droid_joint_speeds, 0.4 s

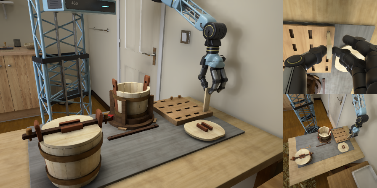R joints -55 92 -61 75 84 58 2, 791 293 169, 6 -2 -100, 94 -35 6, 8, tips 0 -18 176, 30 37 178, 0 13 178, -30 36 178. Torso joints 862. Base. Camera 1130 -683 471, -59 73 -34, 77 63 3

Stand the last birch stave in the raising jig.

[-0.05, -0.08, -0.09, 0.09, -0.02, 0.10, 0.11, 1.00, 0.000, 0.007, -0.003, 0.000, 0.000, 0.000, 0.000, 0.000, 0.000, 0.000, 0.000, 0.000, 0.008, 0.000, 0.000, 0.000]
